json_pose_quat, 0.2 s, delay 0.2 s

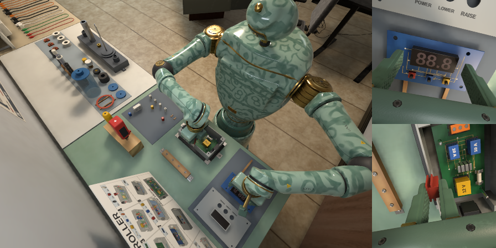R 490 5 954, -1 0 -100, -100 0 1, 15. L 514 284 905, 0 1 -100, 0 -100 -1, 86. Base. Camera 739 198 1616, -36 -35 -86, -70 72 0
{"right": {"position": [0.490, 0.005, 0.954], "rotation": [0.002, 0.707, -0.708, -0.002], "gripper": 0.015}, "left": {"position": [0.514, 0.284, 0.905], "rotation": [0.003, -1.000, 0.001, -0.001], "gripper": 0.086}, "base": [0.000, 0.000, 0.000]}

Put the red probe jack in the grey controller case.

{"right": {"position": [0.489, 0.005, 0.944], "gripper": 0.000}}
